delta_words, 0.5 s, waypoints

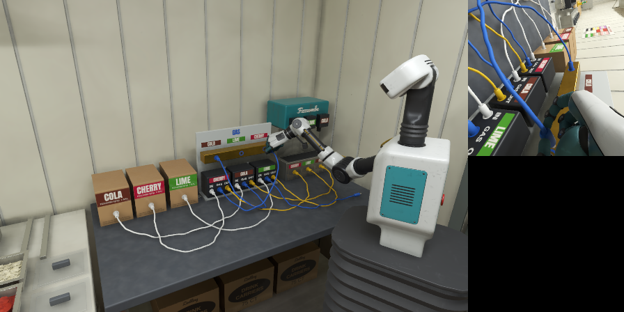R 189 537 1494, -31 76 57, -88 0 -47, 4, tips 17 33 106, 21 58 108, 7 45 63, -10 43 56, -22 42 51. Base. Camera 753, 0 35 94, 100 0 0

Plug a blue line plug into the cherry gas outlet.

R left 2 down 3 away 4 tipaway 0 close 4t501507497i498492494m500500499r500500500l501500500 B500500500
